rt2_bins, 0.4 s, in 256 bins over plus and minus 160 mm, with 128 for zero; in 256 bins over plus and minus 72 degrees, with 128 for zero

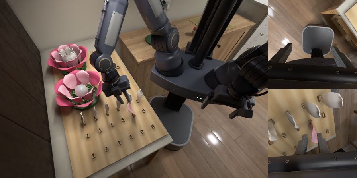R 374 -279 146, 2 40 -92, -53 78 33, 24. L 302 101 203, 0 0 -100, 0 -100 0, 100. Base. Camera 666 -121 684, -55 -22 -80, -39 92 2

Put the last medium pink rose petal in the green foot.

0 128 130 120 128 129 127 199 128 128 128 128 128 128 23 128 128 128
